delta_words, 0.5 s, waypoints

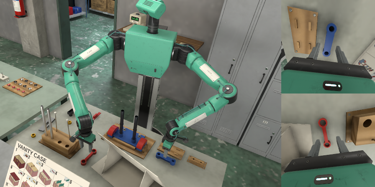R -220 1056 952, 1 100 1, -90 0 44, 52. L 278 1072 978, 0 100 0, -47 0 -88, 50. Base. Camera 1141, 6 55 83, 99 -10 0

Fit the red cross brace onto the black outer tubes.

R down 43 near 6 tipnear 1 cw 1 tipleft 1 L right 0 B500500500
